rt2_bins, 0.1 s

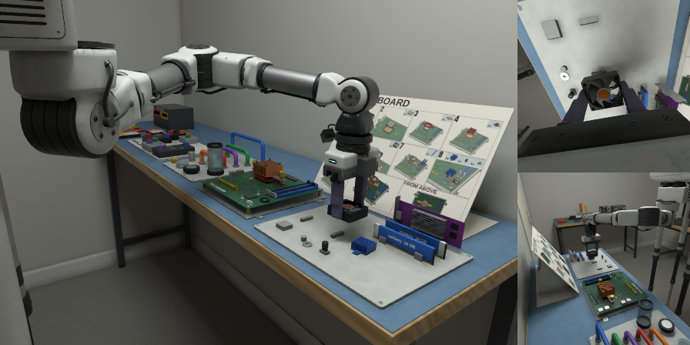R 698 -129 66, 0 0 -100, 100 6 0, 57. Base. Camera 147 -606 353, 55 79 -29, 82 -57 1

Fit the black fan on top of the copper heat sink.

0 131 146 131 128 128 127 147 128 128 128
